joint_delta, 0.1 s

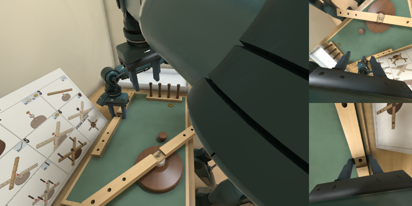R joints 84 2 -95 47 -91 83 -45, 583 -26 24, 0 0 -100, 100 -1 0, 47. L joints 124 41 -99 105 -55 84 17, 403 106 284, 0 -25 -97, 73 67 -17, 59. Torso joints 377. Base. Camera 314 478 474, 15 -81 -57, -99 -16 -2

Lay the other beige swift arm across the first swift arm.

R499500500500500499500460
